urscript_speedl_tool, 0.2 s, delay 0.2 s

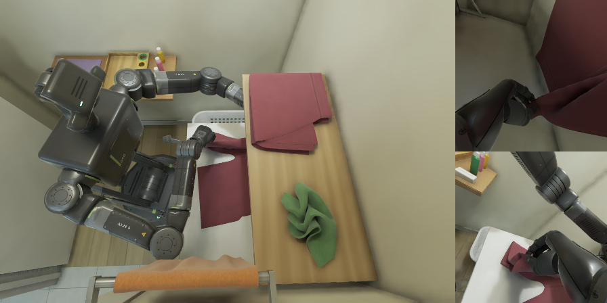R -89 866 420, 5 99 13, 34 -14 93, 0, tips 19 50 120, 22 60 126, 4 52 123, -13 51 122, -28 52 109. L 325 899 417, 57 79 22, -36 0 93, 0, tips 17 -47 121, 23 -62 126, 4 -61 125, -12 -55 122, -28 -57 109. Base. Camera 987, 2 92 39, 100 -3 0

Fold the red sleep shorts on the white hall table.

speedl(in_tool([-0.005, -0.010, 0.000, 0.02, 0.01, 0.01]), a=5) # right
rq_move(255) # right
set_thumb([0.000, 0.000, 0.000]) # right
set_index([0.000, 0.000, 0.000]) # right
set_middle([0.000, 0.000, 0.000]) # right
set_ring([0.000, 0.000, 0.000]) # right
set_little([0.000, 0.000, 0.000]) # right
speedl(in_tool([0.002, -0.005, 0.000, 0.00, 0.00, 0.00]), a=5) # left
rq_move(255) # left
set_thumb([0.000, 0.000, 0.000]) # left
set_index([0.000, 0.000, 0.000]) # left
set_middle([0.000, 0.000, 0.000]) # left
set_ring([0.000, 0.000, 0.000]) # left
set_little([0.000, 0.000, 0.000]) # left
set_base([0.000, 0.000, 0.00])
